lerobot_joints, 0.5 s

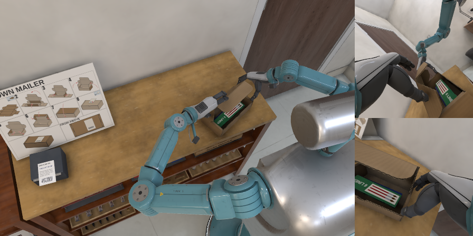R joints 56 42 -54 106 56 -61 43, 524 -109 877, -14 36 -92, 95 30 -3, 67, tips 16 6 124, 21 88 125, 4 87 125. L joints 49 56 -53 113 128 -30 -70, 464 84 963, 23 -65 -72, -14 71 -69, 85, tips 15 3 124, 21 -97 125, 4 -97 125. Torso joints 265. Base. Camera -40 516 1964, 45 -23 -87, -40 -91 3
{"right_j1.pos": 56.5, "right_j2.pos": 41.8, "right_j3.pos": -54.4, "right_j4.pos": 106.3, "right_j5.pos": 56.5, "right_j6.pos": -60.8, "right_j7.pos": 42.8, "right_grip.pos": 70, "right_thumb_x.pos": 15.7, "right_thumb_y.pos": 5.7, "right_thumb_z.pos": 124.4, "right_index_x.pos": 21.1, "right_index_y.pos": 87.7, "right_index_z.pos": 125.2, "right_middle_x.pos": 4.3, "right_middle_y.pos": 87.3, "right_middle_z.pos": 125.5, "left_j1.pos": 49.1, "left_j2.pos": 55.6, "left_j3.pos": -52.7, "left_j4.pos": 112.7, "left_j5.pos": 127.8, "left_j6.pos": -30.0, "left_j7.pos": -70.1, "left_grip.pos": 89, "left_thumb_x.pos": 15.1, "left_thumb_y.pos": 3.1, "left_thumb_z.pos": 124.5, "left_index_x.pos": 20.9, "left_index_y.pos": -97.1, "left_index_z.pos": 125.2, "left_middle_x.pos": 4.3, "left_middle_y.pos": -96.8, "left_middle_z.pos": 125.2, "t1.pos": 265.1, "forward.pos": 0.0, "left.pos": 0.0, "turn_left.pos": 0.0}

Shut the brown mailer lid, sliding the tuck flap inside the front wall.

{"right_j1.pos": 55.9, "right_j2.pos": 41.6, "right_j3.pos": -54.8, "right_j4.pos": 106.1, "right_j5.pos": 56.2, "right_j6.pos": -60.1, "right_j7.pos": 42.2, "right_grip.pos": 54, "right_thumb_x.pos": 11.3, "right_thumb_y.pos": 10.8, "right_thumb_z.pos": 123.9, "right_index_x.pos": 22.1, "right_index_y.pos": 85.7, "right_index_z.pos": 125.2, "right_middle_x.pos": 4.3, "right_middle_y.pos": 87.3, "right_middle_z.pos": 125.5, "left_j1.pos": 47.2, "left_j2.pos": 54.9, "left_j3.pos": -53.6, "left_j4.pos": 114.5, "left_j5.pos": 127.3, "left_j6.pos": -22.1, "left_j7.pos": -65.9, "left_grip.pos": 88, "left_thumb_x.pos": 15.3, "left_thumb_y.pos": 3.1, "left_thumb_z.pos": 124.5, "left_index_x.pos": 20.7, "left_index_y.pos": -96.8, "left_index_z.pos": 124.9, "left_middle_x.pos": 4.2, "left_middle_y.pos": -96.6, "left_middle_z.pos": 125.2, "t1.pos": 264.8, "forward.pos": 0.0, "left.pos": 0.0, "turn_left.pos": 0.0}
